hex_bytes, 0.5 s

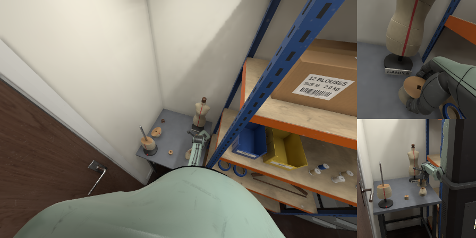R 181 938 504, -16 97 19, 76 0 65, 52, tips 20 20 149, 27 90 150, 5 92 150, -16 85 146. Base. Head 21 52. Camera 975, 0 79 61, 100 0 0

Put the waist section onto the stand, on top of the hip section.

8A378C6E28537FE6A8AD18008008008008008008008008007FF7E47F6800800800800800
